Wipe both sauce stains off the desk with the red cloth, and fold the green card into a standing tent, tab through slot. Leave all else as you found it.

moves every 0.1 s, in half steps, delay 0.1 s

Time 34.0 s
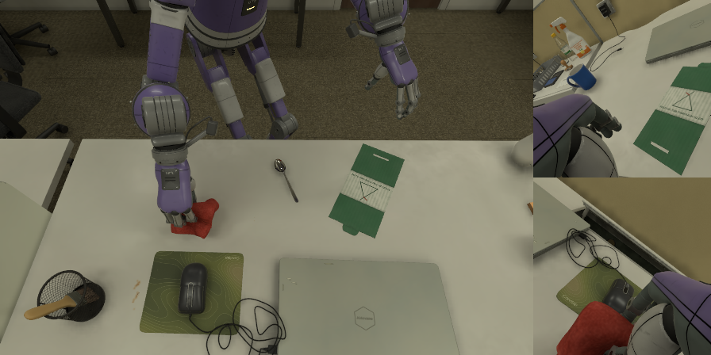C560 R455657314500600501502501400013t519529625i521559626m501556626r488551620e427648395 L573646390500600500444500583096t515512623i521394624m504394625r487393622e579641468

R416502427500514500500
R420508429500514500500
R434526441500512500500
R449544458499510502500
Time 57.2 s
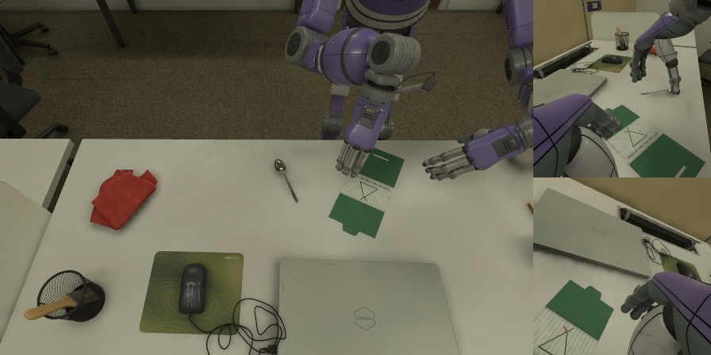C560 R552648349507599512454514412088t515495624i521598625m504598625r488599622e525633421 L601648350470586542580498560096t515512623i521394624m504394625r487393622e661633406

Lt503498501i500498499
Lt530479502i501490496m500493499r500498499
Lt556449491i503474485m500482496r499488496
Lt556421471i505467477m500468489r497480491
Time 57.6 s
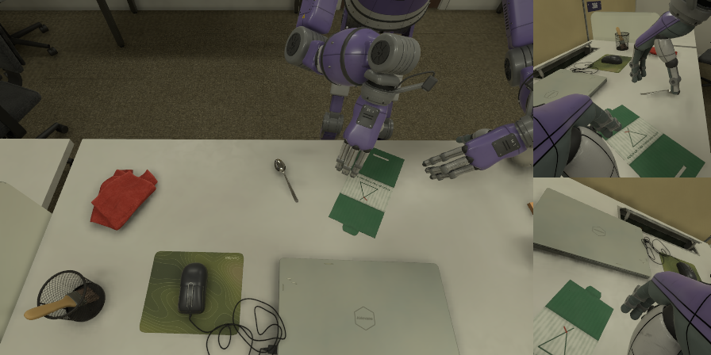C560 R552648349507599512454514412088t515495624i521598625m504598625r488599622e525633421 L601648350470586542580498560096t532503625i521390623m504390625r487392621e661633406

Lt522410454i505472477m500463480r495468480
Lt490430460m500476485
Lm500488491
Lt486487494i501497497m501495496r500499499
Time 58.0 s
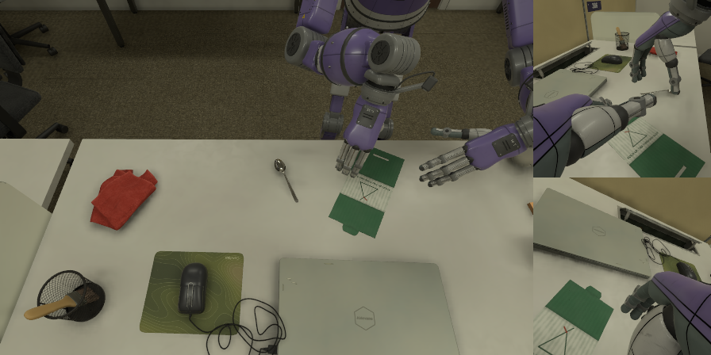C560 R552648349507599512454514412088t515495624i521598625m504598625r488599622e525633421 L601648350470586542580498560034t569406579i526361602m504352607r483360602e661633406

Lt493500504i501505505m500519513r501510508
Lt492509512i502515512m501574518r503547521
Lt485515516i502524517m501606483r506591499
Lt477517513i501523514m501585446r506591454
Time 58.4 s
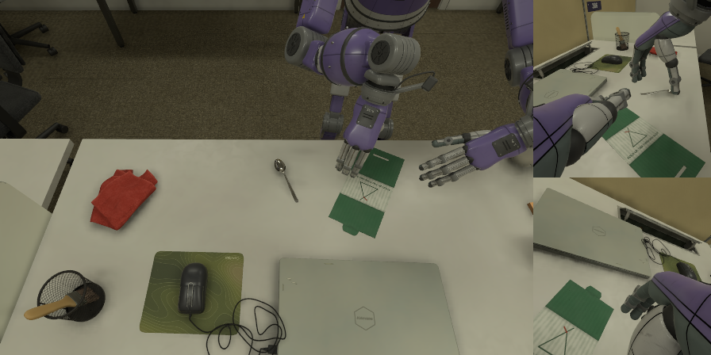C560 R552648349507599512454514412088t515495624i521598625m504598625r488599622e525633421 L601648350470586542580498560006t555404585i528370610m505397626r485387618e661633406

Lt481512507i501515508m501540445r504556438
Lt487507502i500508504
Lt496503500
Lt499503500m500499494r500499496
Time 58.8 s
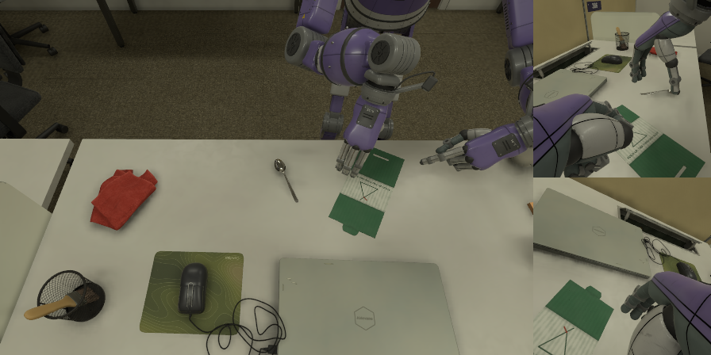C560 R552648349507599512454514412088t515495624i521598625m504598625r488599622e525633421 L601648350470586542580498560000t534418595i529388621m506461569r490463563e661633406

Lt500503501
Rt501499500i499502500m500489499r500494500 Lt500502500
Rt501496500i497505500m500463486r500470495 Lm500500499
Rt500494499i495506499m501449463r501447473
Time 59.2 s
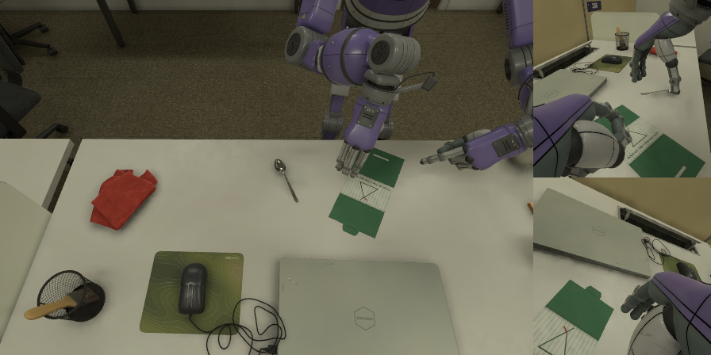C560 R552648349507599512454514412087t515494624i520600625m504592625r488595622e525633421 L601648350470586542580498560000t533422595i529390621m506460564r490462559e661633406

Rt500495499i496505499m502459456r502450450
Ri497502499r501471455
Rm501496487r500493473
Rm501499493r501501490
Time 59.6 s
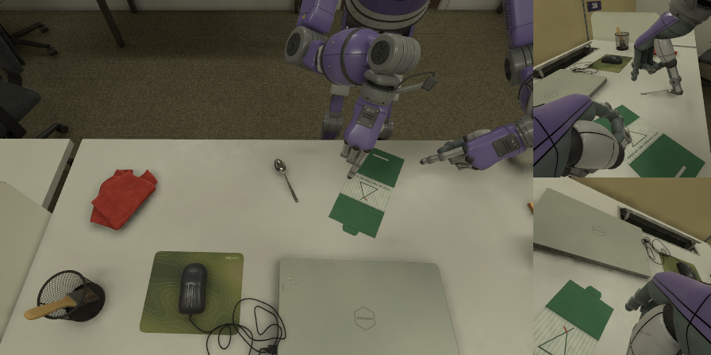C560 R552648349507599512454514412070t515488623i516604624m506544581r489539574e525633421 L601648350470586542580498560000t533422594i529390621m506460564r490462559e661633406

Rm500500495r501501495
hold
Rm500500498
Rr500500499
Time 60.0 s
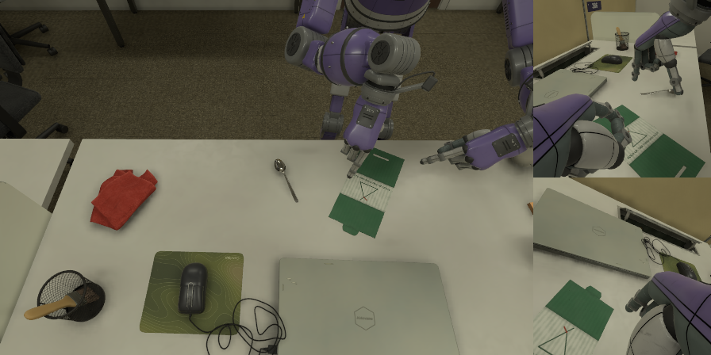C560 R552648349507599512454514412070t515488623i515603624m506543575r490540567e525633421 L601648350470586542580498560000t533422594i529390621m506460564r490462559e661633406

R504508491t500510501i500495501 L498508496
R511522476t500515501i500489501e498488489 L490522489
R520538458t500515499i500488501e494476480 L481538481
R522552443t500511494i500493499e495464471 L476554475
R525560435t500511487i500492491e512466467 L473562475
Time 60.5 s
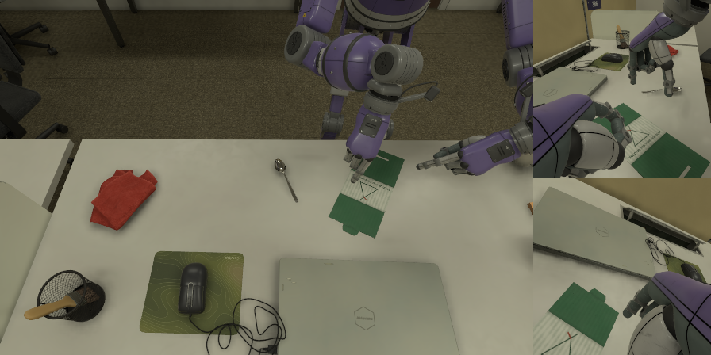C560 R554654343507599512454514412049t515503624i515591626m506543574r490540566e524629417 L598653347470586542580498560000t533422594i529390621m506460564r490462559e658633405

R527564432t501511484i500491485e535474468 L474568481
R526568441t501510488i501489483e548486476 L476568489
R523572453t500505493i501492489e549492484 L480566494
R516570468t500503498i501496496 L483560501
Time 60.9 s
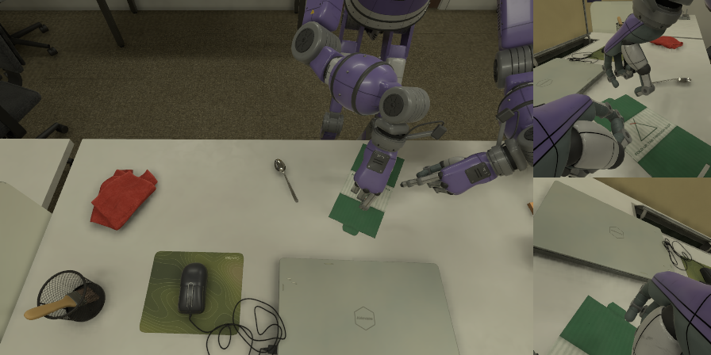C560 R559667330507599513454515413029t516517608i516578610m506543574r490540566e533624412 L593667344470585543580498560000t533422594i529390621m506460564r490462559e652634405

R510558480t500502499i500501500 L488546504
R506540490t500501500i500499500 L492530505
L497514501
hold
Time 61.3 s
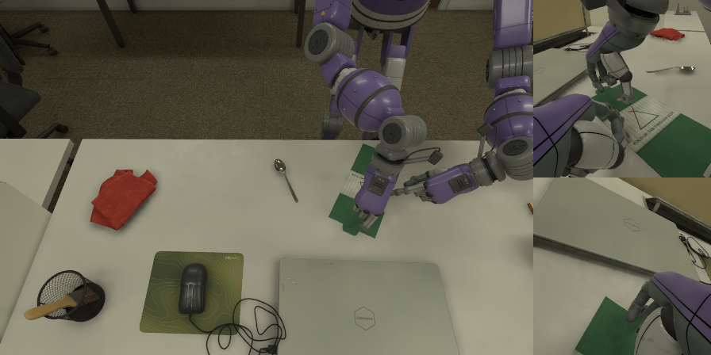C560 R561677327507599513454514412026t516519606i516576608m506543574r490540566e537625411 L591676344470586542580498560000t533422594i529390621m506460564r490462559e650635406

R500500500
hold
L500510500
L496524500
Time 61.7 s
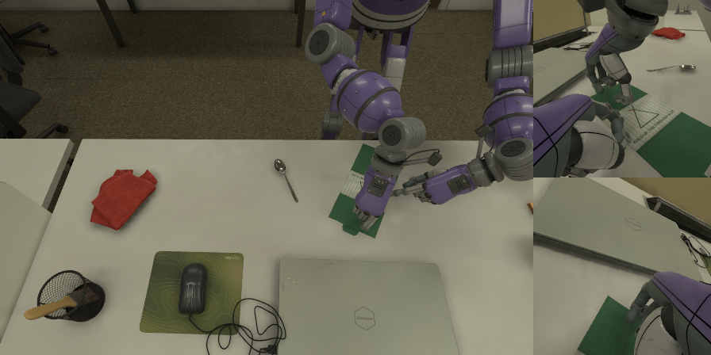C560 R561678326507599512454514412025t516519606i516575608m506543574r490540566e537625411 L591676344470586542580498560000t533422594i529390621m506460564r490462559e650635406

L494522498
L496506500
hold
L502502501
